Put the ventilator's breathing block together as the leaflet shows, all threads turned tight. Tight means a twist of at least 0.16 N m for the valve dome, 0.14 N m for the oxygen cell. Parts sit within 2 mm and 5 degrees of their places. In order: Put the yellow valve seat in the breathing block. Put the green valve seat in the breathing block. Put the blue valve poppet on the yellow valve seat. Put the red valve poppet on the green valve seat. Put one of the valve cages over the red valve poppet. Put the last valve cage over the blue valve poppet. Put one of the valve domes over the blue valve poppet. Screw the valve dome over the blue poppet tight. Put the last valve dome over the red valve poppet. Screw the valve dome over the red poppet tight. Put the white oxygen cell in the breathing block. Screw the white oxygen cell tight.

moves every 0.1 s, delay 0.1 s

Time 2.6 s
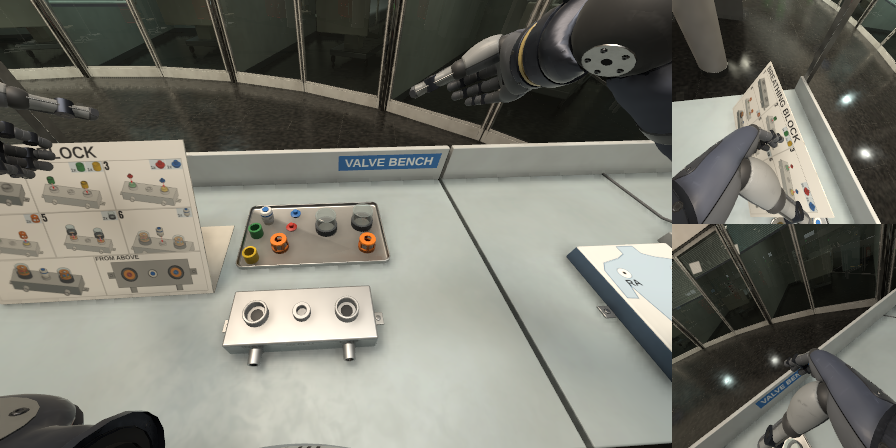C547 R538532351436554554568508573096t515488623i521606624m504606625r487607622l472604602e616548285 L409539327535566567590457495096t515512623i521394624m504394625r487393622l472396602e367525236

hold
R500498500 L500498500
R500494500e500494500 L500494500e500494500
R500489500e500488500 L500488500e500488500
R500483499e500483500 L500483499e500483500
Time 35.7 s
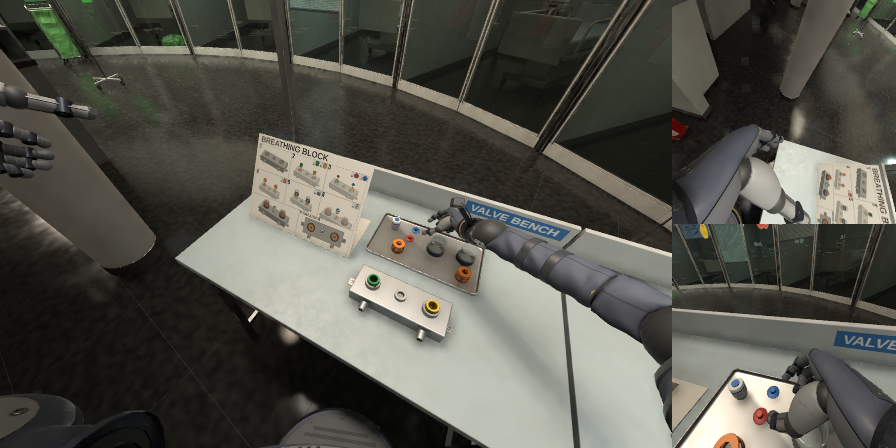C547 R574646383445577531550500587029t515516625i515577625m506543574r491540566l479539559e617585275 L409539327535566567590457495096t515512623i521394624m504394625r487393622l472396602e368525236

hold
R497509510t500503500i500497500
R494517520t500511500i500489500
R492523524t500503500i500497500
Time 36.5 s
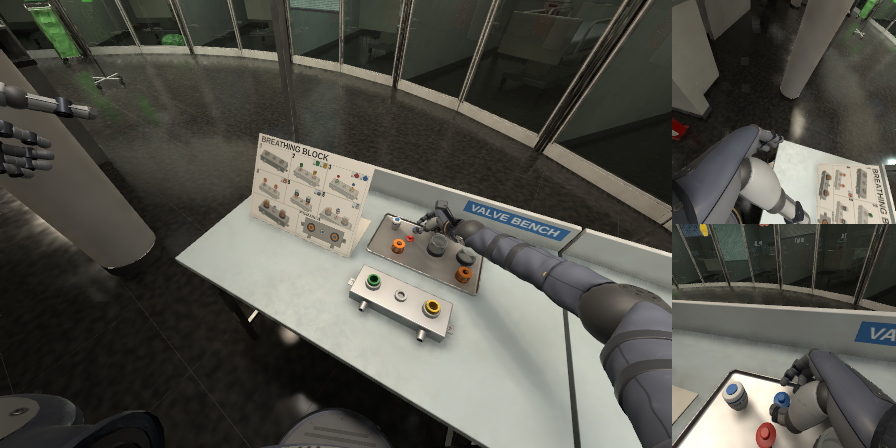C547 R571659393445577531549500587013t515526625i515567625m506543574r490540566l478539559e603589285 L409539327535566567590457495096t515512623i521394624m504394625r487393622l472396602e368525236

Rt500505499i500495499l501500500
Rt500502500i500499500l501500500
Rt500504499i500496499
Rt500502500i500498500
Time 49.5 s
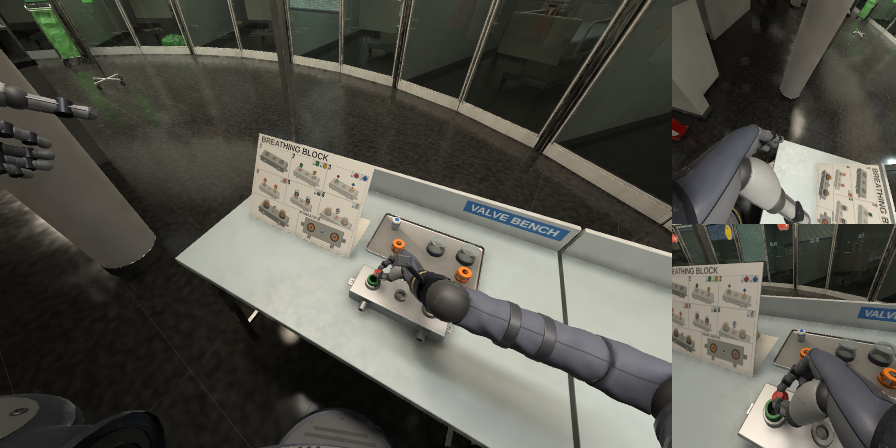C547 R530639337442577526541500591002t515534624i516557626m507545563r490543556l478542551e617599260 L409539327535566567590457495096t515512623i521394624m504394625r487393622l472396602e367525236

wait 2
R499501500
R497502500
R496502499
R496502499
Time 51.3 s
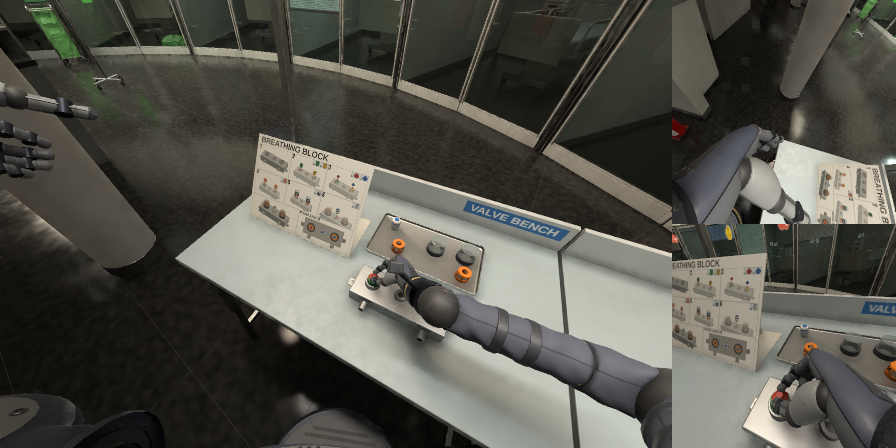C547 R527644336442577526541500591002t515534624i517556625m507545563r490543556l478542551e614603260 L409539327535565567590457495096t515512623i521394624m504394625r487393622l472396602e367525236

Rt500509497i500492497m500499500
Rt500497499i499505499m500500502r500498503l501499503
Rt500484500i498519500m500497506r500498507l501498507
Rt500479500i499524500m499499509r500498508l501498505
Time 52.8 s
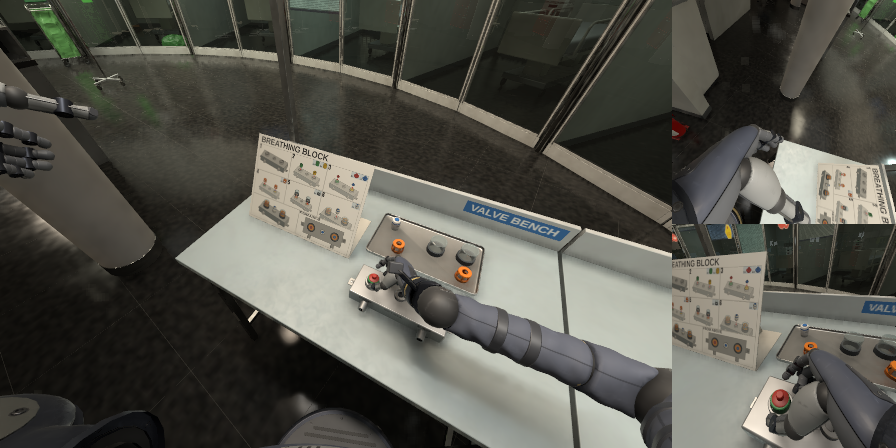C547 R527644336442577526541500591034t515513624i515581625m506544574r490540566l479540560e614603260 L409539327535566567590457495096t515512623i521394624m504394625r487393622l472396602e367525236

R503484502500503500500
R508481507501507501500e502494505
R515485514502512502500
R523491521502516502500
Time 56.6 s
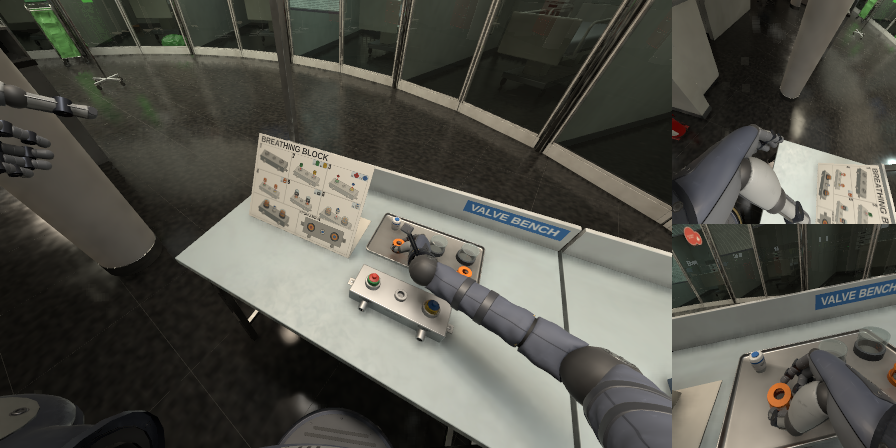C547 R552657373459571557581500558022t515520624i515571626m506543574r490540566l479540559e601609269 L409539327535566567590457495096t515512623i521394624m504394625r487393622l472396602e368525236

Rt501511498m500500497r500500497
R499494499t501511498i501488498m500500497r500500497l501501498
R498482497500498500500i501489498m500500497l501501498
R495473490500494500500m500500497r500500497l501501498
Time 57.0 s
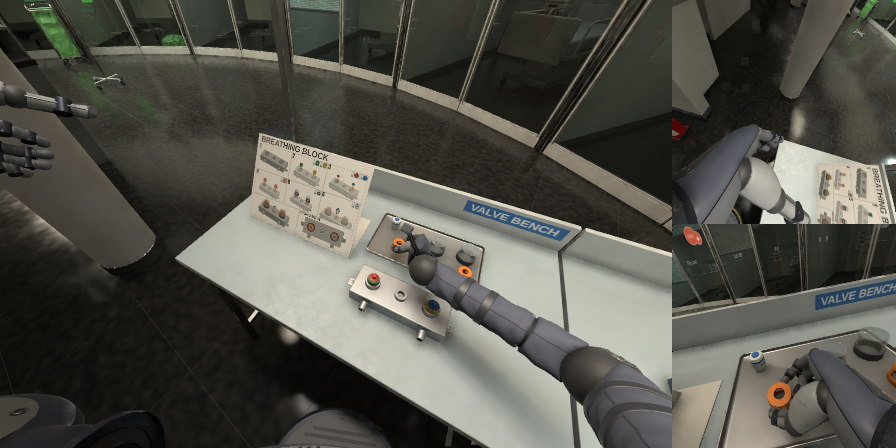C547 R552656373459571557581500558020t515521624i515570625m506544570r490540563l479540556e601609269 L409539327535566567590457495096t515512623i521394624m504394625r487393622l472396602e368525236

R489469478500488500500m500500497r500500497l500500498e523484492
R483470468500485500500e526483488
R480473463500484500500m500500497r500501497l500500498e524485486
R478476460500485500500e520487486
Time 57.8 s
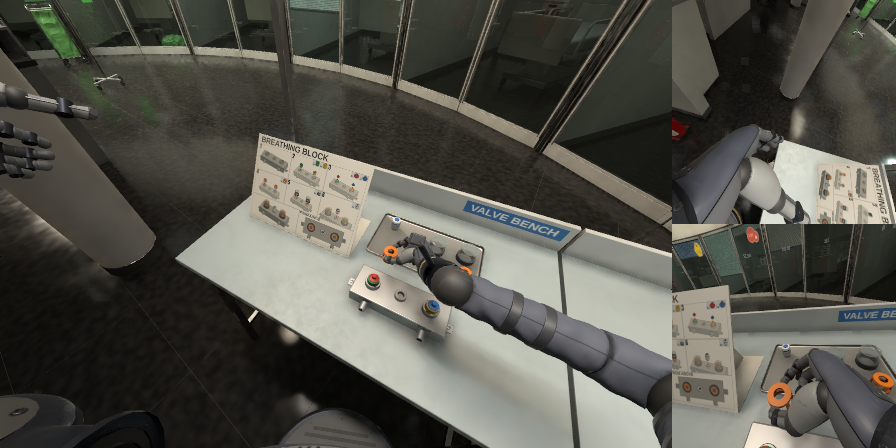C547 R537634346441571539555499584021t515521624i515570625m506544564r490541557l479541552e618598260 L409539327535565567590457495096t515512623i521394624m504394625r487393622l472396602e368525236

R491503485500490501500m500501499r499502499
R496507494
R499504499500498500500
hold
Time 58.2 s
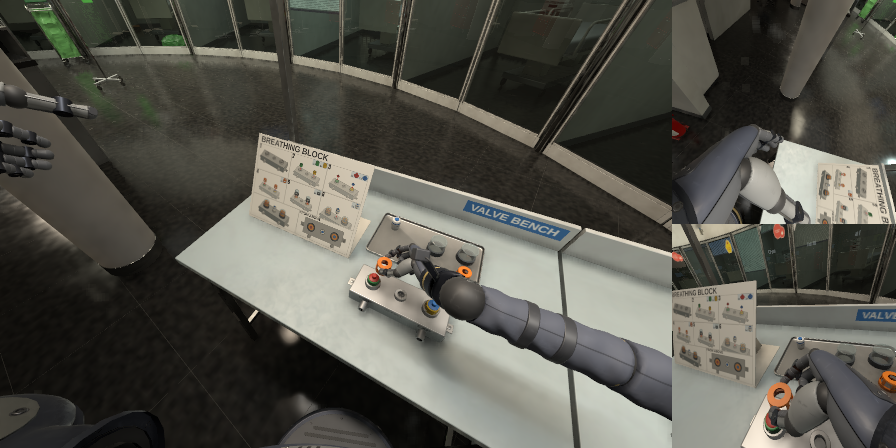C547 R532633338436571530542500591021t515521624i515570625m506545563r490543556l478542551e621596257 L409539327535566567590457495096t515512623i521394624m504394625r487393622l472396602e367525236

hold
hold
hold
R493502497
R486504495
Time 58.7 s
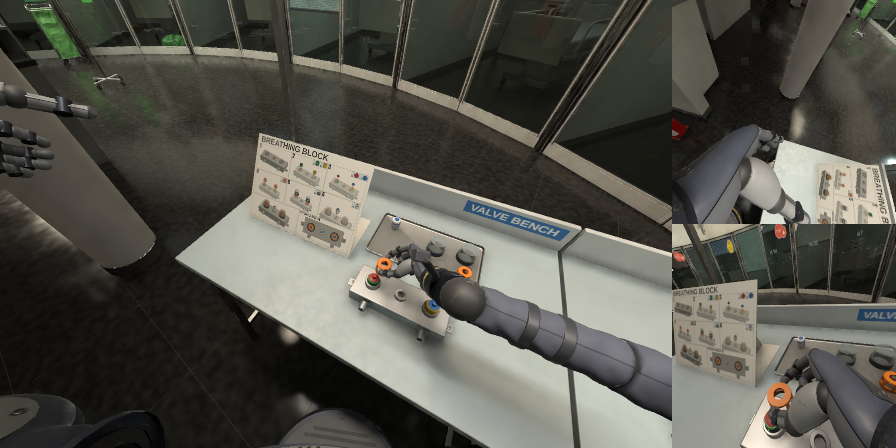C547 R532633338436571530541499591021t515521624i515570625m506545563r490543556l478542551e621596257 L409539327535566567590457495096t515512623i521394624m504394625r487393622l472396602e367525236

R486507495
R490508496
R495509498
R499509499
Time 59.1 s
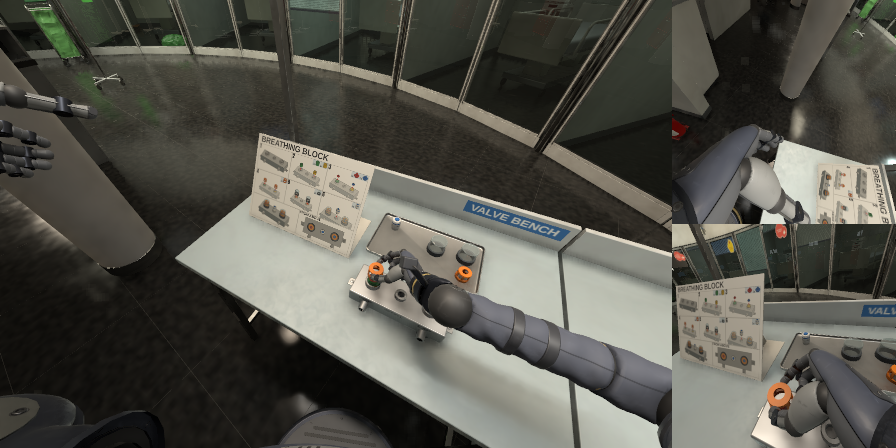C547 R527636336436571529541499591021t515521624i515570625m506545563r490543556l478542551e618600258 L409539327535566567590457495096t515512623i521394624m504394625r487393622l472396602e368525236

R501506500
hold
hold
hold
R500501499
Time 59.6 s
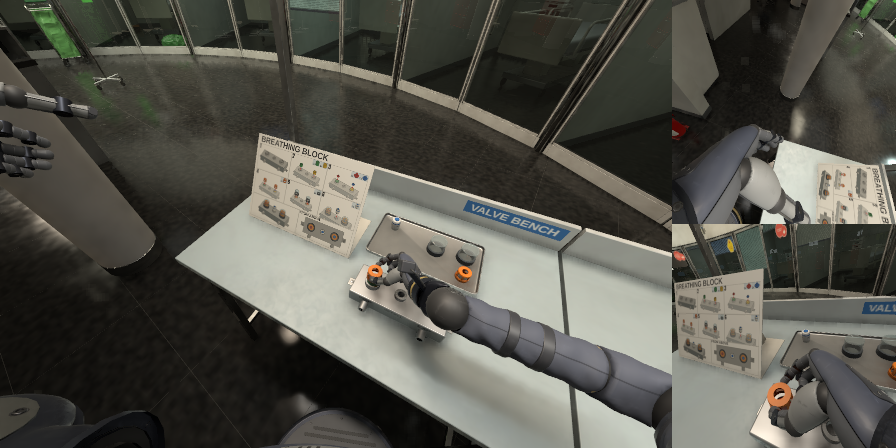C547 R527638336436571529541499591021t515521624i515570625m506545563r490543556l478542551e617601258 L409539327535566567590457495096t515512623i521394624m504394625r487393622l472396602e368525236

R499503499
R499504500499500500500
R500504500
R500504500
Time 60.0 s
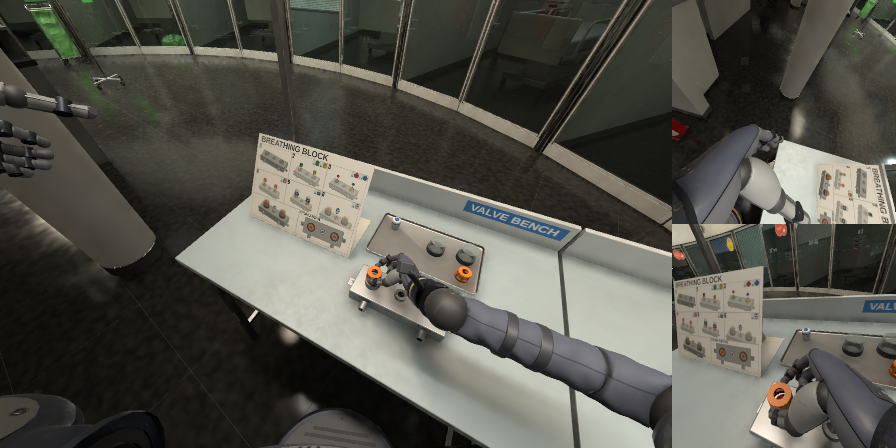C547 R526640336436571529541500591021t515521624i515570625m506545563r490543556l478542551e616602258 L409539327535566567590457495096t515512623i521394624m504394625r487393622l472396602e368525236

R500505500
R500505500
R501504500
R500504500
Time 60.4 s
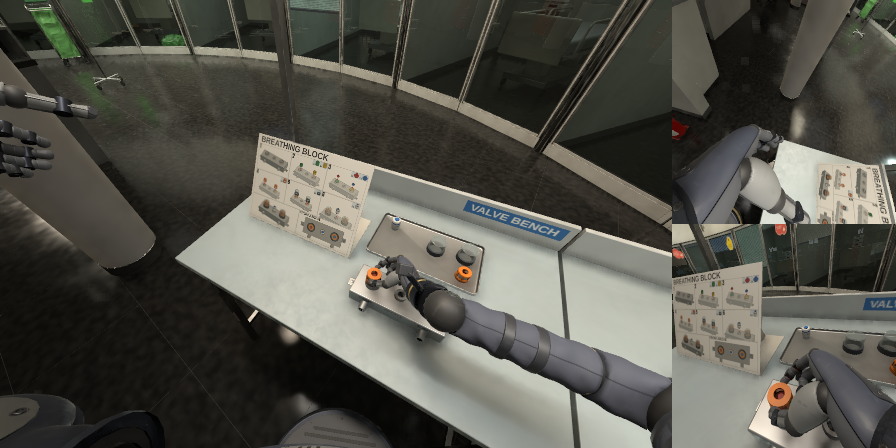C547 R527642336436571529541500591021t515521624i515570625m506545563r490543556l478542551e616603257 L409539327535566567590457495096t515512623i521394624m504394625r487393622l472396602e368525236

R500504500t500511498e500499501
R500503500
hold
hold
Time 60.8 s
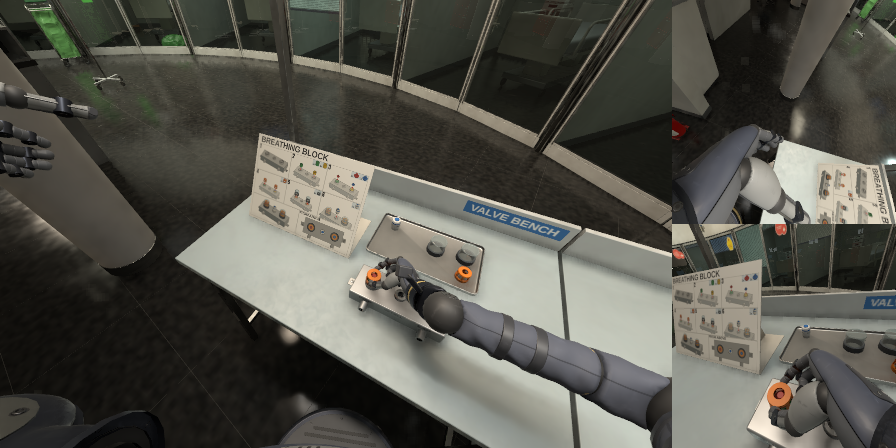C547 R527643336435571529541500591021t515521624i515570625m506545563r490543556l478542551e616603257 L409539327535566567590457495096t515512623i521394624m504394625r487393622l472396602e368525236

Rt500506499i501494499
Rt499500500i500499500
Rt500498500i500502500
Rt500497500i500503500
Rt500497500i500504500
Rt500493500i500509500m500499503r500499502l500499501
Rm500499506r501496503l501498505
Rr500499505l500499504
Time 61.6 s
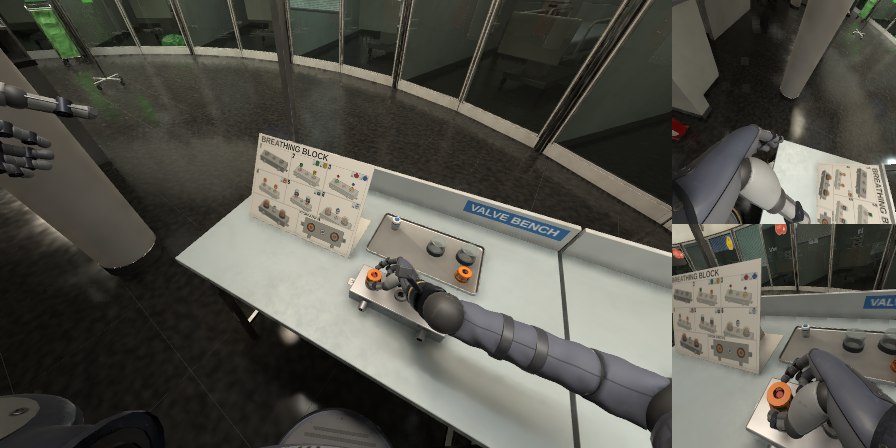C547 R527643336436571529541500591031t515515624i515577626m506545564r490542556l478541551e616603257 L409539327535566567590457495096t515512623i521394624m504394625r487393622l472396602e367525236

Rm500500506r500499504l501498504
Rm500500506r500500507l500499505
Rm500499505l501499504
hold
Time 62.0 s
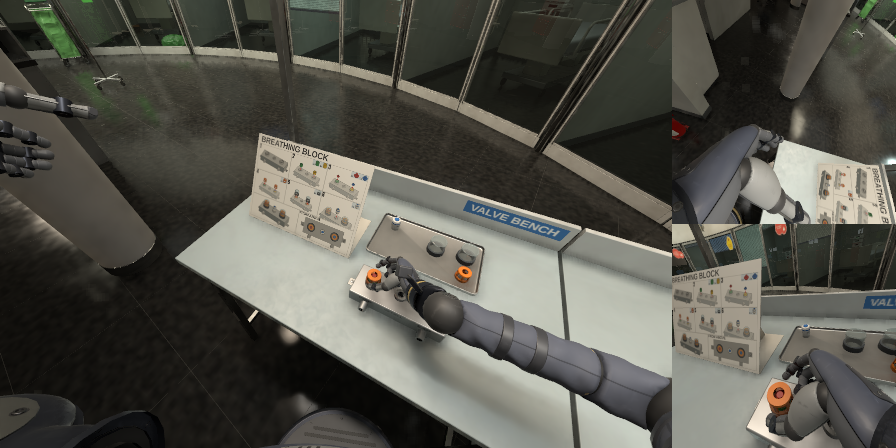C547 R527643336436571529541500591035t515512624i515581625m506544571r490540562l478539556e616603257 L409539327535566567590457495096t515512623i521394624m504394625r487393622l472396602e367525236

R500499500
Rm500500501l500500501
R501494499500502500500
R504485499501504500500
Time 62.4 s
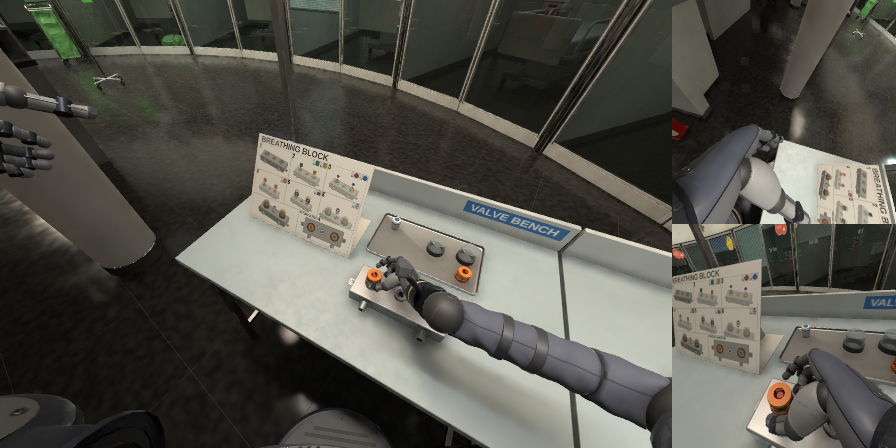C547 R527643336436571529541500591035t515512624i515581625m506543574r490540566l479539559e616603257 L409539327535566567590457495096t515512623i521394624m504394625r487393622l472396602e367525236

R509482499501508500500
R516487499501513500500
R524494498501517501500
R532499498500518501500e505500487
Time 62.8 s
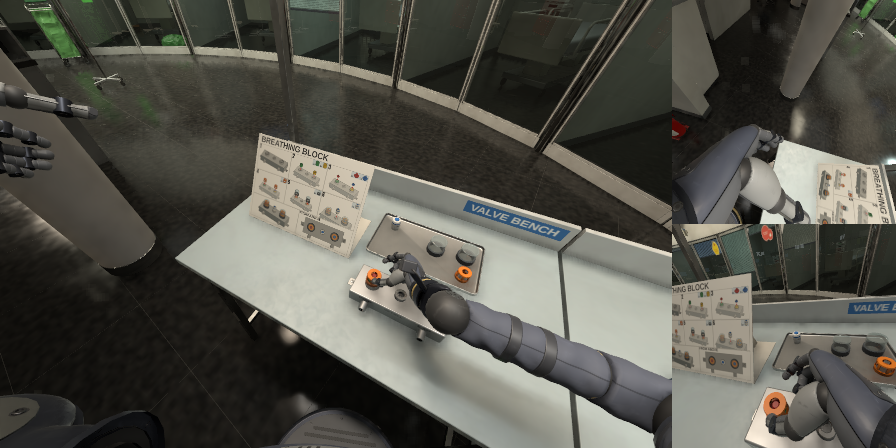C547 R531637336440570537552499585035t515512624i515581625m506543574r490540566l479539560e616603256 L409539327535566567590457495096t515512623i521394624m504394625r487393622l472396602e368525236

R536502499501518501500e507497487
R537504499501517500500e506499487
R536506499501517500500e505501487
R535505499501518501500e503501489 L500500500
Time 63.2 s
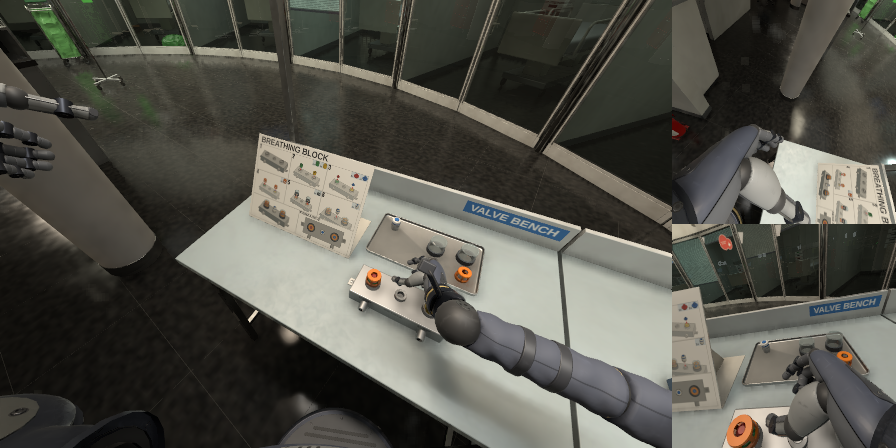C547 R546638336451569553573499569035t515512624i515581625m506543574r490540566l479539560e619603250 L409539327535565567590457495096t515512623i521394624m504394625r487393622l472396602e367525236

R534505499501518501500e501502491
R533506499500518500500e500503493
R534505500501518500500e500502494
R535506500501517500500e501501494
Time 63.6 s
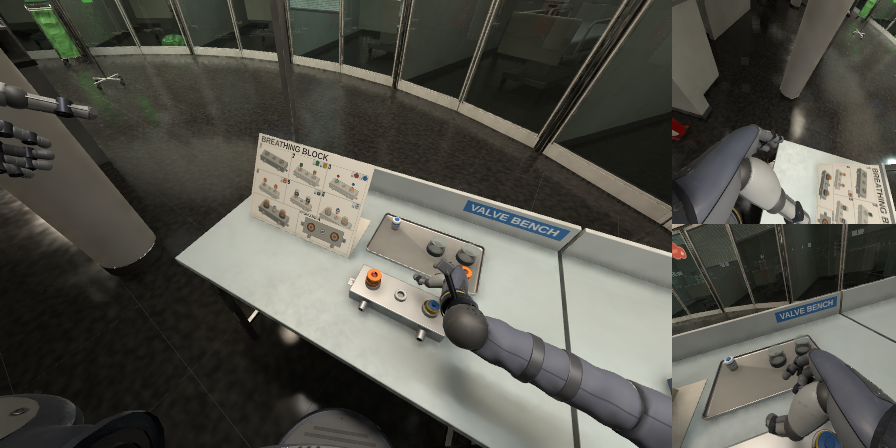C547 R562640336466568565588499547035t515512624i515581625m506543574r490540566l479539560e620603245 L409539327535566567590457495096t515512623i521394624m504394625r487393622l472396602e367525236

R538507500501517500500e502500494
R539508500500517500500e501500495
R536509501501517500500e498502498
R527509502501517501500
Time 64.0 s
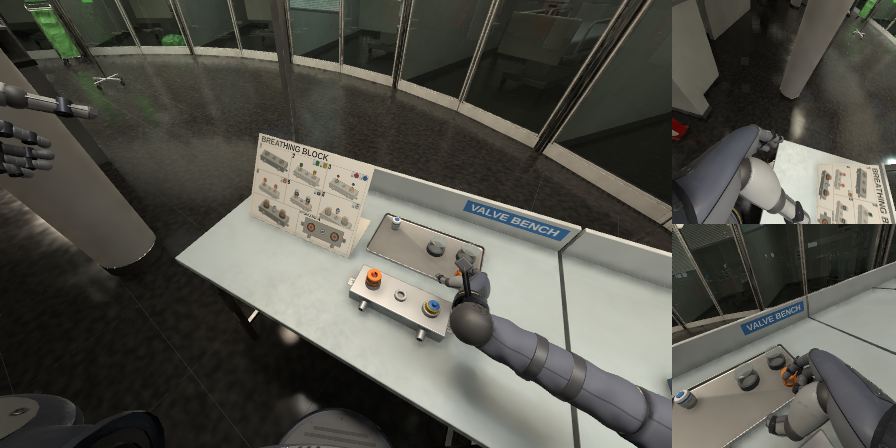C547 R581643336486567573598499519035t515512624i515581625m506543574r490540566l479539560e620604242 L409539327535566567590457495096t515512623i521394624m504394625r487393622l472396602e367525236

R518510502501514501500
R510511503500510500500
R505508503500506499500e491511501
R502504501500502500500
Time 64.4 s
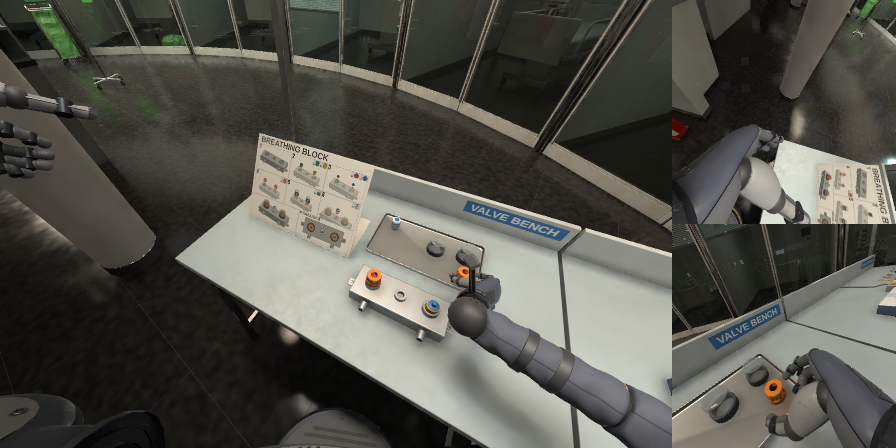C547 R589647337499566575600500502035t515512624i515581625m506543574r490540566l479539560e618607243 L409539327535566567590457495096t515512623i521394624m504394625r487393622l472396602e367525236

hold
hold
hold
hold
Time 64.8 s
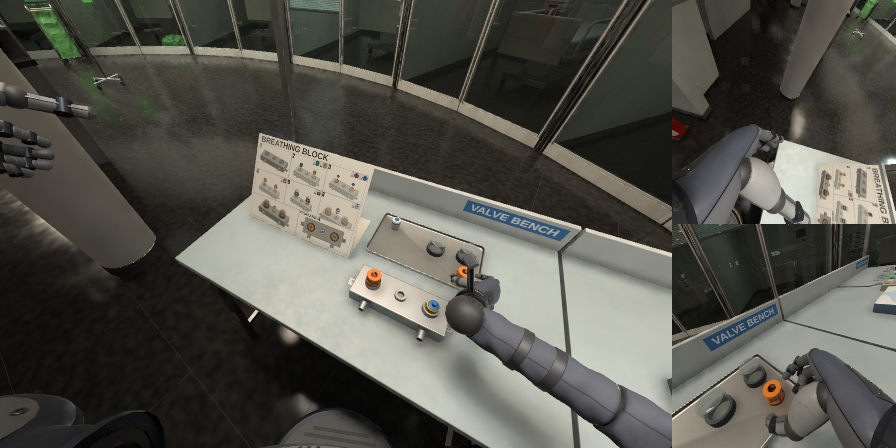C547 R589648337500566575600500500035t515512624i515581625m506543574r490540566l479539560e616608243 L409539327535566567590457495096t515512623i521394624m504394625r487393622l472396602e367525236

R506504509
R512508517
R514512519
R513515517
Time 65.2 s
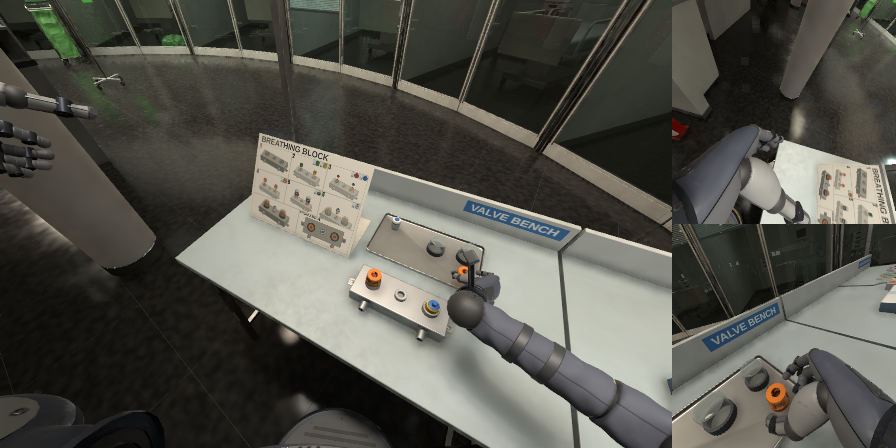C547 R593651343500566575600500500035t515512624i515581625m506543574r490540566l479539560e616609245 L409539327535566567590457495096t515512623i521394624m504394625r487393622l472396602e367525236

R508516511
R503514504
R500508500
R500502499
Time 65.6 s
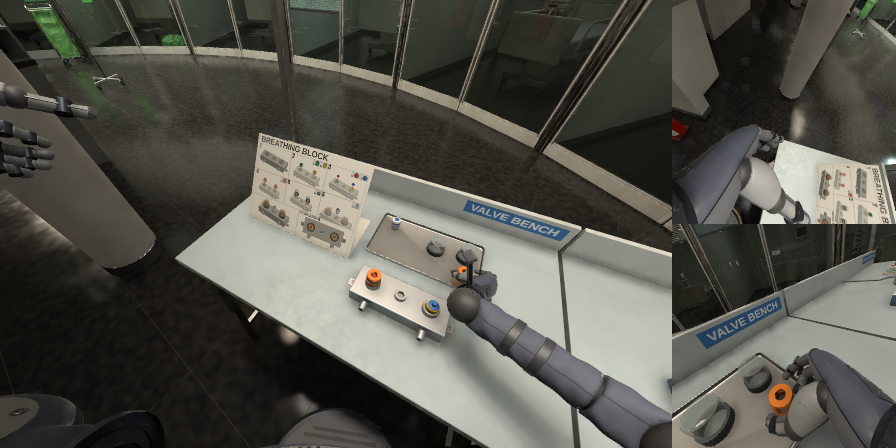C547 R596657346500566575600500500035t515512624i515581625m506543574r490540566l479539560e614610246 L409539327535566567590457495096t515512623i521394624m504394625r487393622l472396602e367525236

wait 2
Rt500505500i500496500
Ri500495500
Rt500505500
Rt500504500i500495500
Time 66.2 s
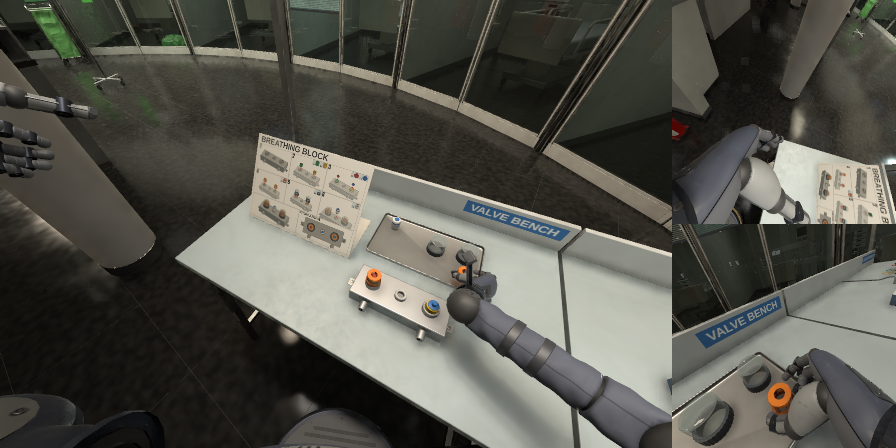C547 R596657346500566575600500500031t515515624i515578625m506543574r490540566l479539560e614610246 L409539327535566567590457495096t515512623i521394624m504394625r487393622l472396602e367525236

Rt500504500i500495500
Ri500495500
Rt500504500i500495500
Ri500495500
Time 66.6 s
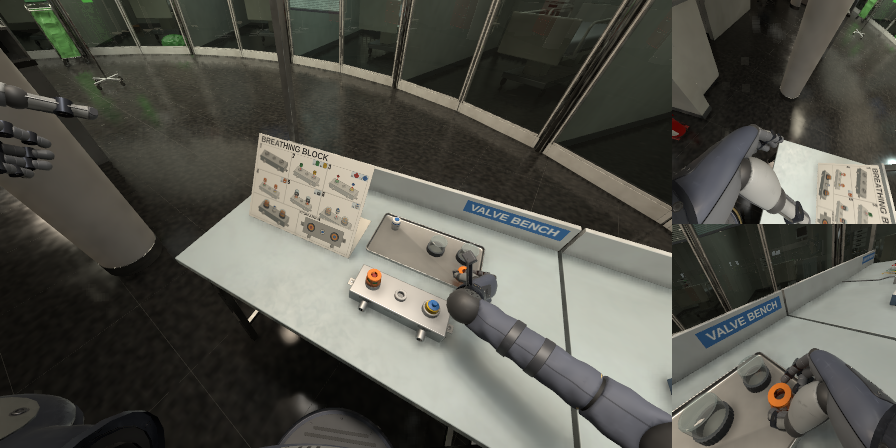C547 R596657346500566575600500500023t515520624i515572626m506543574r490540566l479539560e614610246 L409539327535566567590457495096t515512623i521394624m504394625r487393622l472396602e367525236

Rt499500500i500499500
Rt500504500i500495499m500500499l500500499
Rt501509499i501491498m500500497r500500497l501500497
Rt501512498i501489497
R500499500m500500497r500500497
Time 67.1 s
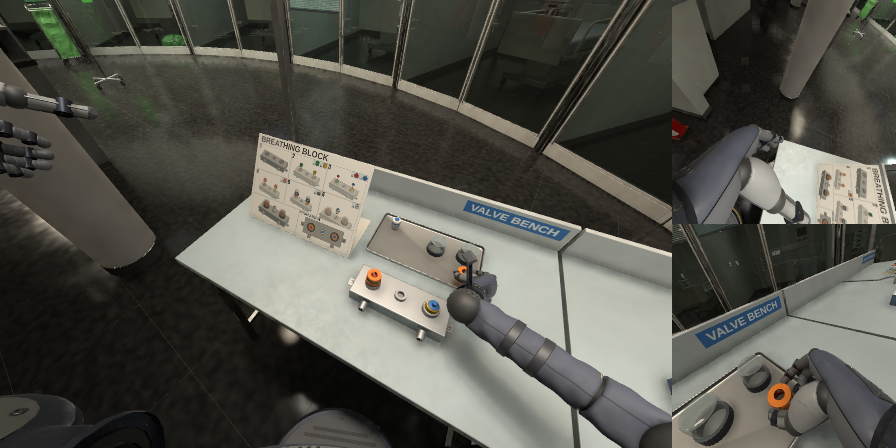C547 R596657346500566575600500500021t515521625i515570625m506544573r490540564l479539558e614610246 L409539327535566567590457495096t515512623i521394624m504394625r487393622l472396602e367525236

R499490499500498500500t500513497i501488497m500500497r500500497l501501497
R498479497500496500500i501488498m500500497
R494477493500491500500m500500497r500500497
R489479489500486500500t501512498m500500497r500500497l500500498
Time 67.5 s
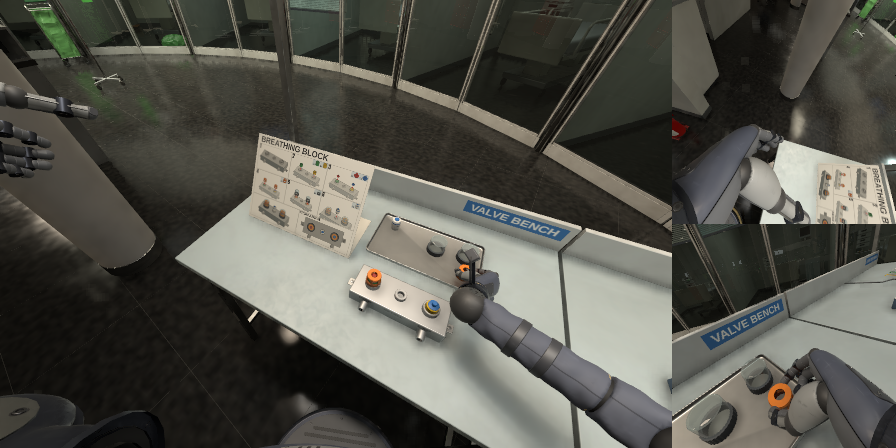C547 R595652345498566575600500503020t515521624i515570625m506544569r490540561l479540555e616608245 L409539327535566567590457495096t515512623i521394624m504394625r487393622l472396602e367525236

R484479485500484500500
R479479482500483500500m500500497r500501497l500500498
R476481479500483500500
R476481478500483500500
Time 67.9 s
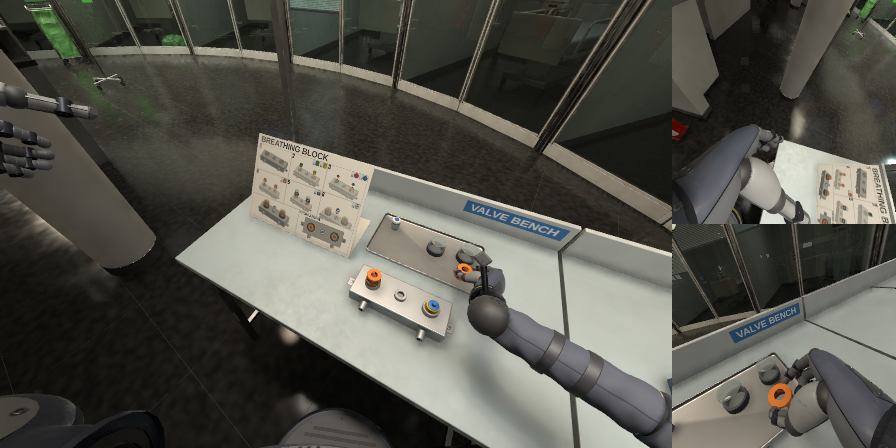C547 R587643339481567572597500525020t515521624i515570626m506544566r491540558l479540553e624600239 L409539327535566567590457495096t515512623i521394624m504394625r487393622l472396602e367525236

R475482478500483500500m500501498r499501499l500501499
R475483479500483500500
R475484479500483501500
R476486480500483501500m500501499r500501499l500501499
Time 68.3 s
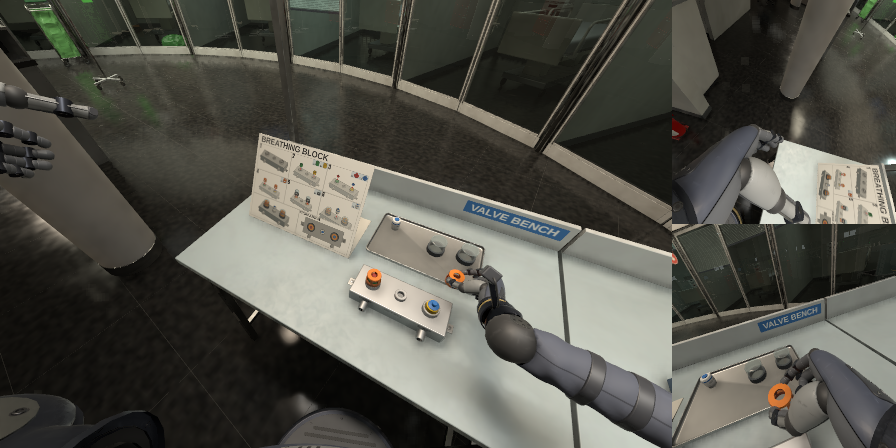C547 R576635329464567565587499549021t515521624i515570626m506544564r490541557l479541552e630592233 L409539327535565567590457495096t515512623i521394624m504394625r487393622l472396602e367525236

R480491484500483500500
R486497488500485500500
R493504493500489500500
R497508497500493500500
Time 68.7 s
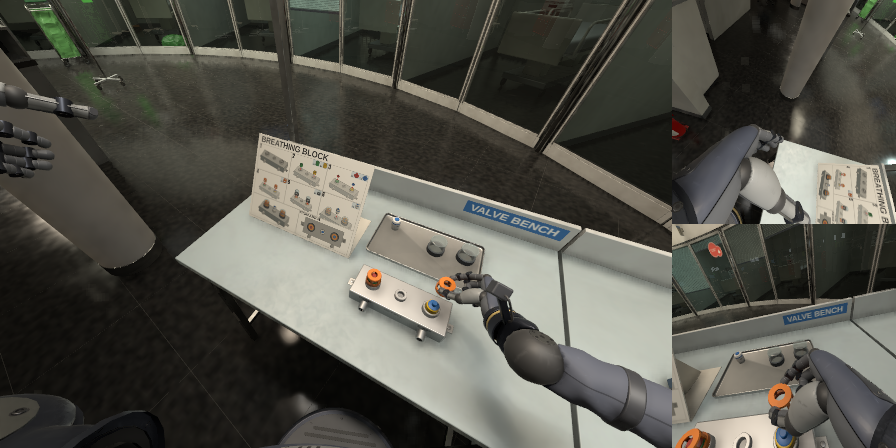C547 R567631322449567554573500569021t515521624i515570626m506545563r490542556l478542551e634583229 L409539327535565567590457495096t515512623i521394624m504394625r487393622l472396602e368525236

hold
R500502501500499500500
R500500501
hold
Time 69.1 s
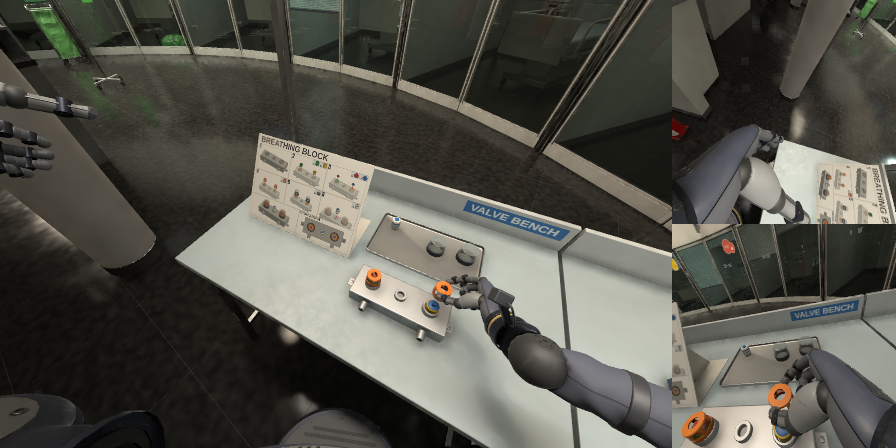C547 R566633321445567551568500573021t515521624i515570626m506545563r490542556l478542551e634582228 L409539327535566567590457495096t515512623i521394624m504394625r487393622l472396602e367525236

hold
R495501494e500499502
R490503489e499503500
R491506489
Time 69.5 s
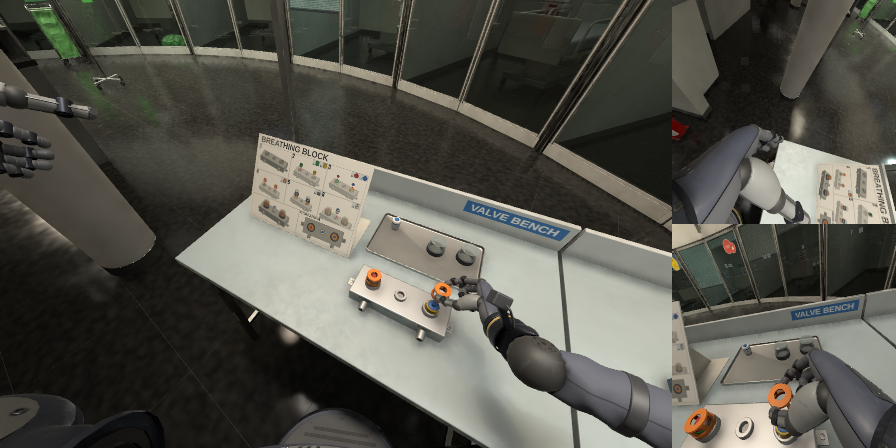C547 R564634319445567551568500573021t515521624i515570626m506545563r490542556l478542551e634583228 L409539327535566567590457495096t515512623i521394624m504394625r487393622l472396602e367525236

R493508492
R496509496
R499510498
R500506500
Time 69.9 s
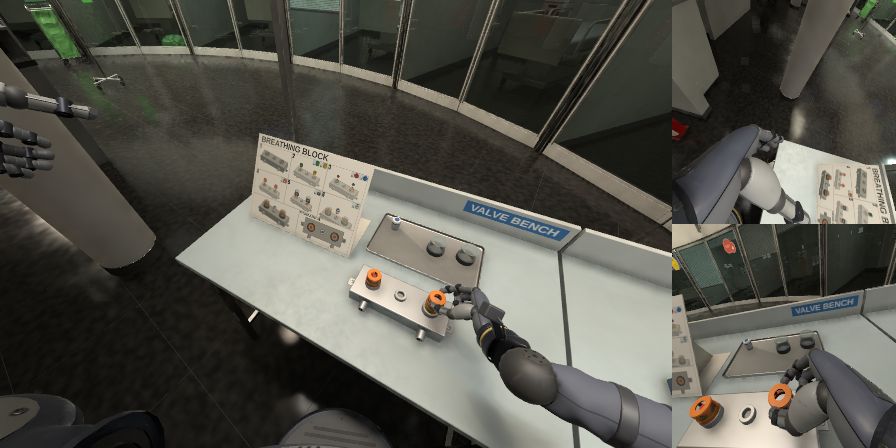C547 R562637316445567551568500573021t515521624i515570626m506545563r490542556l478542551e633585227 L409539327535566567590457495096t515512623i521394624m504394625r487393622l472396602e367525236

hold
R500500500
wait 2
R500502500
R500503500
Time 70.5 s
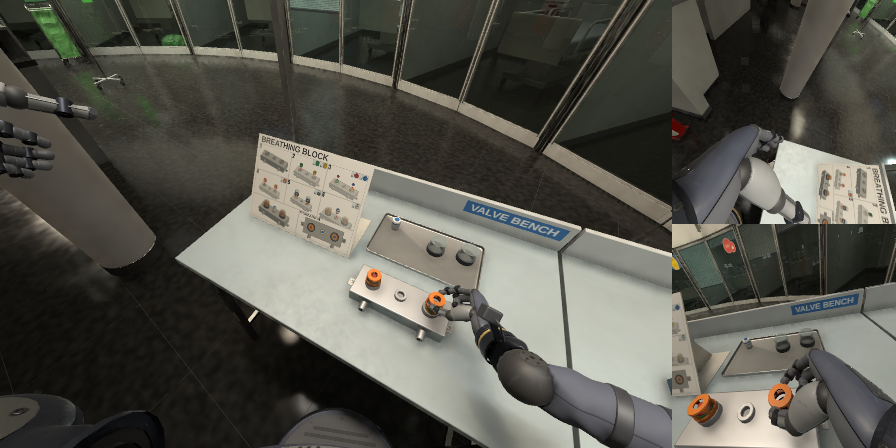C547 R562638316445567551568500573021t515521624i515570626m506545563r490542556l478542551e632586227 L409539327535566567590457495096t515512623i521394624m504394625r487393622l472396602e367525236

R500504500
R500504500
R500505500
R500505500
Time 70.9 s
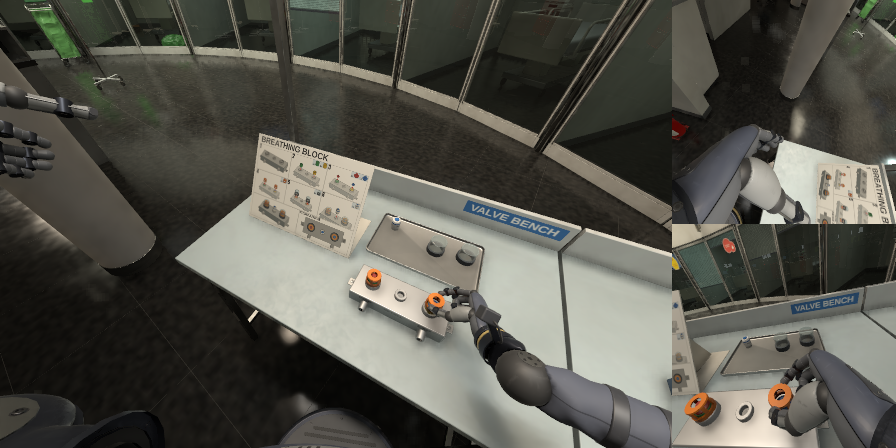C547 R562640316445567551568500573021t515521624i515570626m506545563r490542556l478542551e632587227 L409539327535566567590457495096t515512623i521394624m504394625r487393622l472396602e367525236

R500504500
R500504500
R500504500
R500504500
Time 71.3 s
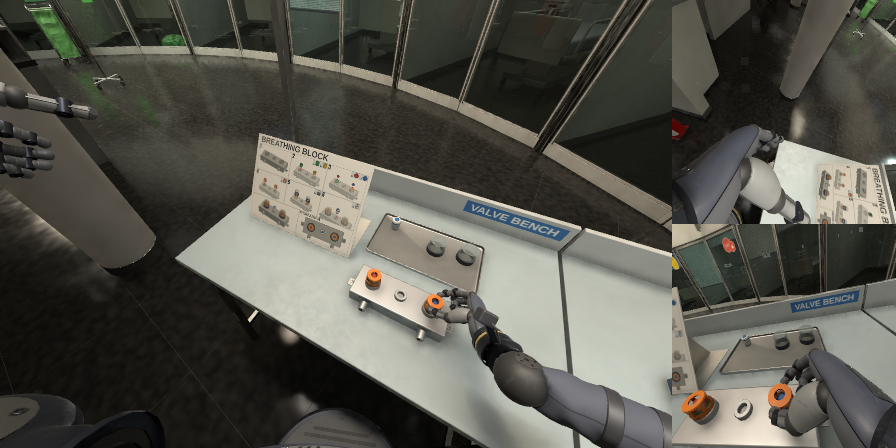C547 R562642316445567551568500573021t515521624i515570626m506545563r490542556l478542551e632588227 L409539327535566567590457495096t515512623i521394624m504394625r487393622l472396602e367525236

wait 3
Rt500509498i501491498r500501500
Rt500503500i500497500r500501500
Rt500499500i500501500r500499500
Rt500498500i500502500r500499500
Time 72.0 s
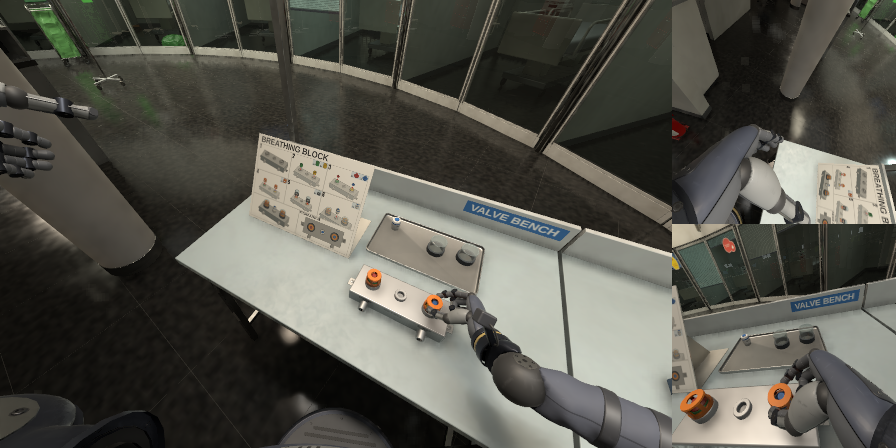C547 R562643316445567551568500573022t515521624i515570626m506545563r490543556l478542551e631589227 L409539327535566567590457495096t515512623i521394624m504394625r487393622l472396602e367525236

Rt500497500i500503500
Rt500496500i500504500
Rt500489500i500512500m500499505r500500503l500499503
Ri500513500m500498507r500499503
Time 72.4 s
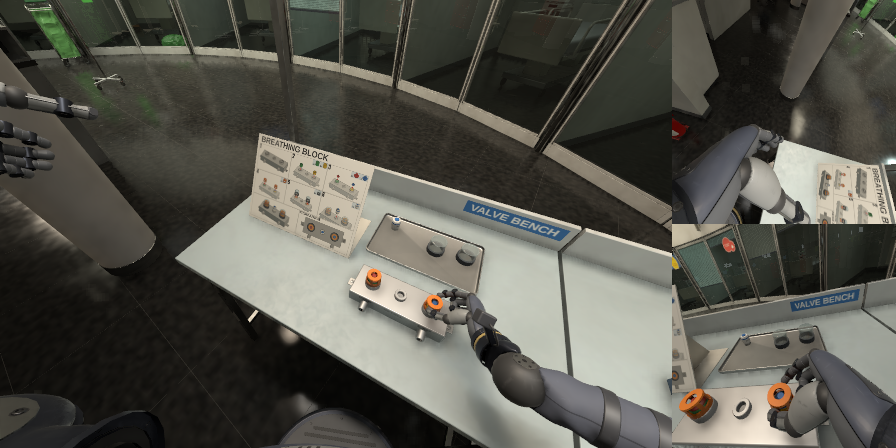C547 R562643316445567551568500573027t516518624i515573626m506545563r490542556l478542551e631589227 L409539327535566567590457495096t515512623i521394624m504394625r487393622l472396602e367525236

Rm500498507r500499507l501498506
R500500500m500500506l500499503
Rm500500505
Rr500499503l500500502
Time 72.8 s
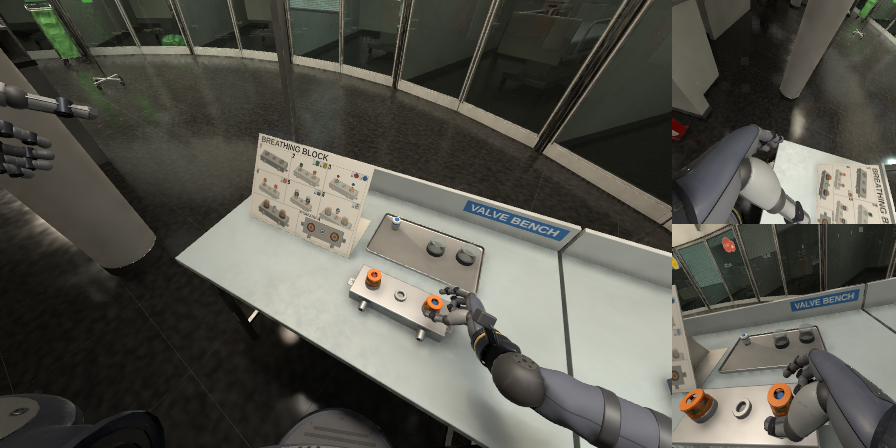C547 R562643316445567551568500573041t515508624i515586626m506543570r490541562l479539556e631589227 L409539327535566567590457495096t515512623i521394624m504394625r487393622l472396602e367525236

Rr500500502
Rr500500502
Rl500500502
R500499500r500500501
R500497500
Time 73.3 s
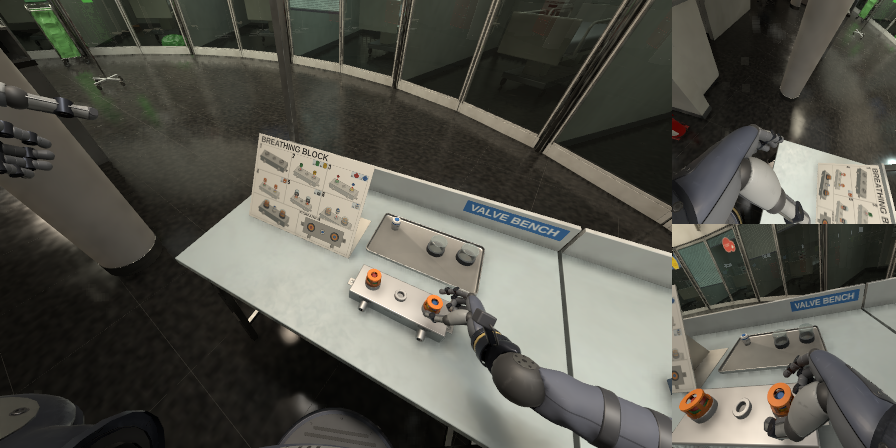C547 R562643316445567551568500573042t516508624i515586626m506543574r490540566l478539559e631589227 L409539327535566567590457495096t515512623i521394624m504394625r487393622l472396602e367525236

R502488503499500498500l501500501
R505480507497499496500
R511480515493498492500
R518485523490497488500
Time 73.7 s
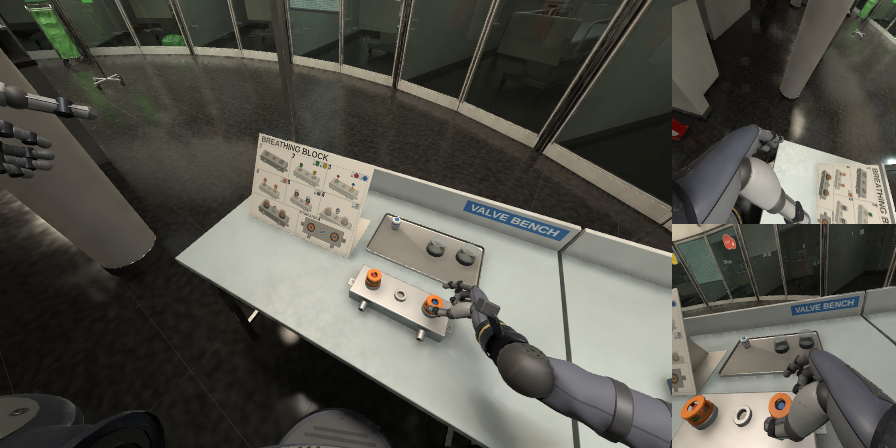C547 R564637320449573546567499574042t516508624i515586626m506543574r490540566l479539560e633585230 L409539327535565567590457495096t515512623i521394624m504394625r487393622l472396602e367525236

R525490532489497486500
R530494537489497486500
R530497538488497486500e497496530
R528498537488497486500
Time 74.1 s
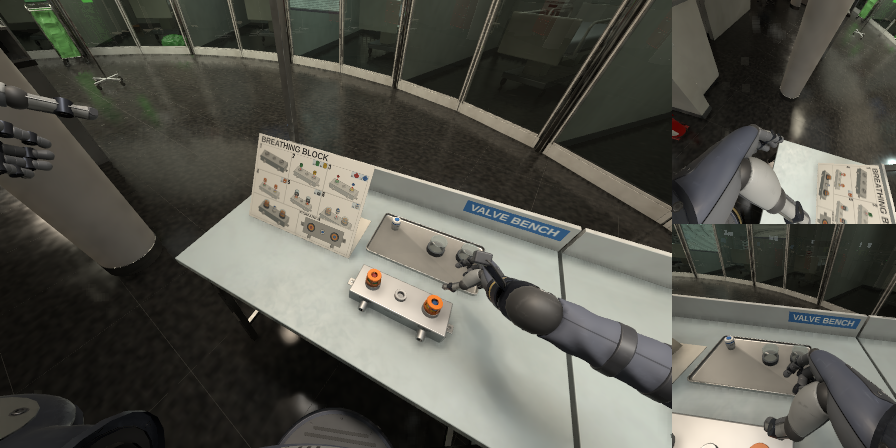C547 R577634334465588531563499577042t516508624i515586626m506543574r490540566l479539560e633582241 L409539327535566567590457495096t515512623i521394624m504394625r487393622l472396602e367525236

R528498536489497486500
R528499536489497485500
R529501537489497485500
R530505536489497486500
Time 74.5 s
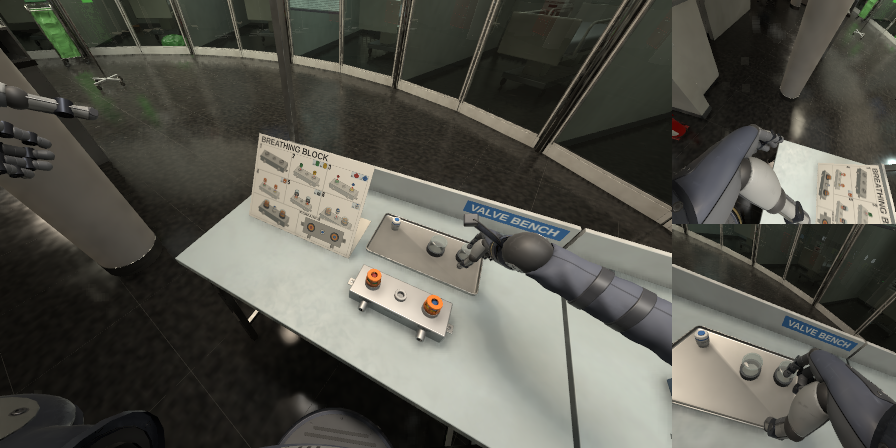C547 R588634348481597515560499580042t516508624i515586626m506543574r490540566l479539560e630583252 L409539327535565567590457495096t515512623i521394624m504394625r487393622l472396602e367525236

R527513530490497487500
R523518523492498489500
R516520514495499493500
R510519506498499496500
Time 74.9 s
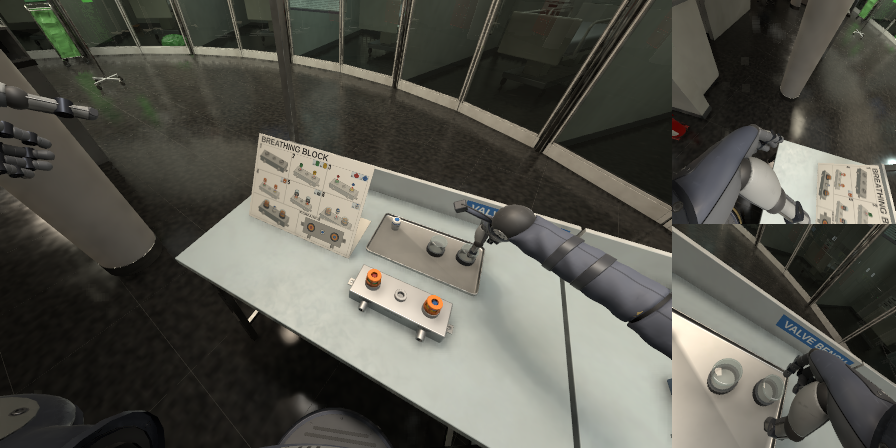C547 R600640359498600501557501582042t516508624i515586626m506543574r490540566l479539560e623585264 L409539327535566567590457495096t515512623i521394624m504394625r487393622l472396602e367525236

R505511501
hold
hold
hold
